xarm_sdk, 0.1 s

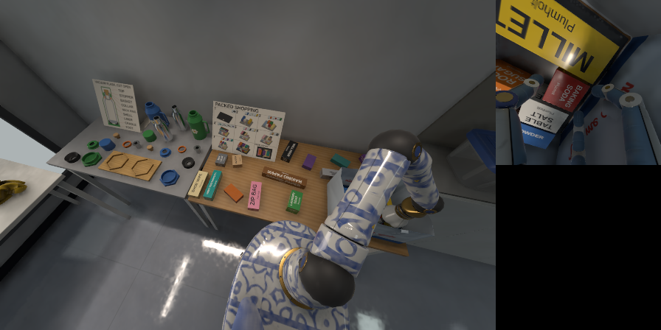R 360 -348 74, -1 1 -100, -100 0 1, 71, tips 0 -66 147, 27 16 147, -28 17 147. Base. Camera 10 169 846, 55 15 -83, 26 -97 0
arm.set_servo_cartesian([360.2, -347.8, 73.8, 179.5, 0.8, -89.8])
arm.set_gripper_position(424)
arm.move_thumb(0.0, -66.2, 146.6)
arm.move_index(27.3, 16.2, 147.0)
arm.move_middle(-27.7, 16.6, 147.1)
base.move(0.0, 0.0, 0.0)

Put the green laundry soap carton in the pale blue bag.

arm.set_servo_cartesian([360.0, -346.8, 108.8, 179.5, 0.9, -89.8])
arm.set_gripper_position(422)
arm.move_thumb(0.0, -65.6, 146.7)
arm.move_index(26.9, 16.1, 147.0)
arm.move_middle(-27.8, 16.6, 147.0)
